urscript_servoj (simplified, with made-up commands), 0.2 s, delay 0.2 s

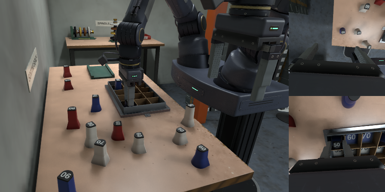R joints -35 58 -4 90 -20 45 49, 443 57 46, 0 0 -100, -1 -100 0, 33. L joints -1 2 -25 107 -20 65 -17, 341 400 228, 0 0 -100, 0 -100 0, 110. Torso joints 436. Base. Camera 643 700 364, -34 -85 -41, -93 35 5
right: servoj([-0.6122, 1.0162, -0.0645, 1.5693, -0.3476, 0.7810, 0.8595])
right: rq_move(179)
left: servoj([-0.0228, 0.0272, -0.4447, 1.8596, -0.3409, 1.1327, -0.2943])
left: rq_move(0)
set_torso([0.436])
set_base([0.000, 0.000, 0.0000])

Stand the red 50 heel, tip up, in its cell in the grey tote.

right: servoj([-0.6117, 0.9746, -0.0551, 1.5667, -0.3445, 0.8277, 0.8335])
right: rq_move(158)
set_base([0.000, 0.000, -0.0001])
